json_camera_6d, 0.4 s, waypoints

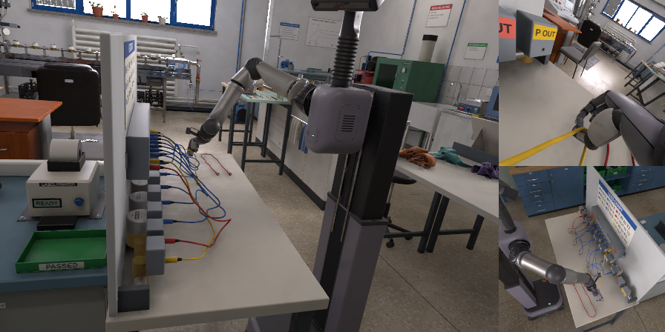R -268 -44 1527, -42 89 19, -33 -35 88, 0, tips 14 35 91, 16 42 92, 5 38 53, -8 36 47. Base. Camera 1352, 10 -94 -32
{"arm": {"position": [-0.268, -0.044, 1.527], "rotation": [-0.847, -0.304, -0.436, -0.328, -0.347, 0.879], "gripper": 0.000, "thumb": [0.014, 0.035, 0.091], "index": [0.016, 0.042, 0.092], "middle": [0.005, 0.038, 0.053], "ring": [-0.008, 0.036, 0.047]}, "base": [0.000, 0.000, 0.000]}

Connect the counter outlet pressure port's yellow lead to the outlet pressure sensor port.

{"arm": {"position": [-0.269, -0.045, 1.530], "rotation": [-0.846, -0.305, -0.437, -0.330, -0.344, 0.879], "gripper": 0.001, "thumb": [0.018, 0.055, 0.076], "index": [0.021, 0.024, 0.075], "middle": [0.005, 0.038, 0.053], "ring": [-0.008, 0.035, 0.048]}, "base": [0.000, 0.000, 0.000]}
